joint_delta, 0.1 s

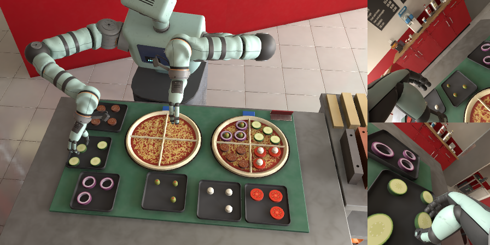R joints 103 67 -85 114 86 -97 127, 589 -195 30, 0 0 -100, 93 -37 0, 34, tips 13 16 104, 18 63 105, 4 63 105. L joints 140 72 -87 104 124 -106 107, 558 170 282, 0 -1 -100, -98 -20 0, 60, tips 13 -3 105, 18 -76 106, 4 -76 105. Torso joints 113. Base. Camera 1321 387 1140, -64 -16 -75, -23 97 -1

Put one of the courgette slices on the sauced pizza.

R514505506505520491495484t500503500i500497500m500498500 L473542483516467503511497t500499500i500501500m500502500 B500500500
